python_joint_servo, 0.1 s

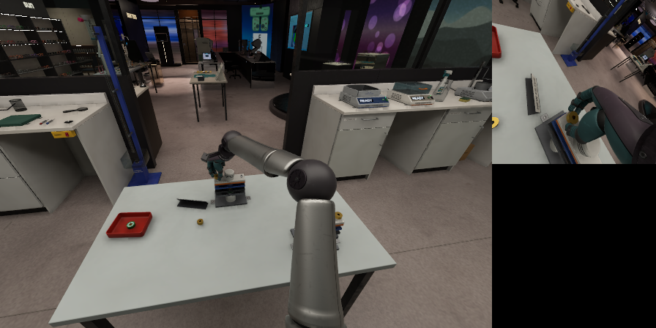R joints 19 48 42 60 -24 45 -12, 736 74 154, 0 -1 -100, 90 43 -1, 23, tips 14 28 124, 24 67 125, 6 66 125, -10 40 64, -21 39 58. Torso joints 585. Base. Camera 29 130 671, 81 -22 -54, -26 -97 0
arm.servo_j([0.338, 0.842, 0.741, 1.046, -0.414, 0.794, -0.214])
arm.gripper.move(0.023)
arm.move_thumb(0.014, 0.028, 0.124)
arm.move_index(0.024, 0.067, 0.125)
arm.move_middle(0.006, 0.066, 0.125)
arm.move_ring(-0.010, 0.040, 0.064)
arm.move_little(-0.021, 0.039, 0.058)
torso.move(0.585)
base.move(0.000, 0.000, 0.000)

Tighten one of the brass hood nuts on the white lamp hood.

arm.servo_j([0.384, 0.896, 0.830, 0.994, -0.380, 0.855, -0.399])
arm.gripper.move(0.018)
arm.move_thumb(0.015, 0.029, 0.124)
arm.move_index(0.024, 0.064, 0.125)
arm.move_middle(0.007, 0.064, 0.125)
arm.move_ring(-0.010, 0.040, 0.066)
arm.move_little(-0.022, 0.039, 0.060)
